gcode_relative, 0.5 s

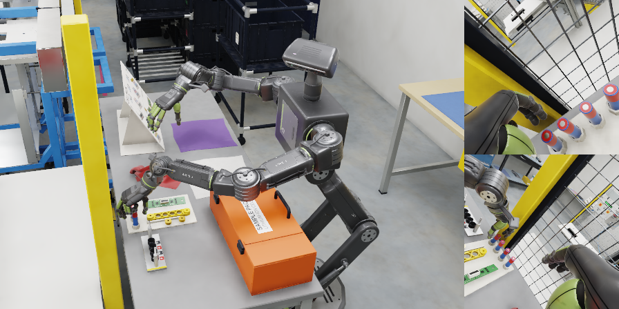R 539 -131 272, 16 8 -98, 85 49 18, 96, tips 15 -12 123, 21 106 124, 4 106 125, -13 107 122, -28 104 102. L 698 109 73, -1 -1 -100, -100 0 1, 55, tips 15 -12 125, 23 -82 126, 6 -82 126, -10 -40 66, -21 -39 59. Base. Camera 758 1541 1257, -23 -80 -55, -97 25 3

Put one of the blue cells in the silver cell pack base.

T2 G91 G1 X0.1 Y-0.3 Z-17.6 A0.1 B0.1 C0.0 S38.6
T2 M100 (thumb) 0.0 -8.0 0.0
T2 M100 (index) 0.0 9.6 0.1
T2 M100 (middle) 0.0 7.2 0.1
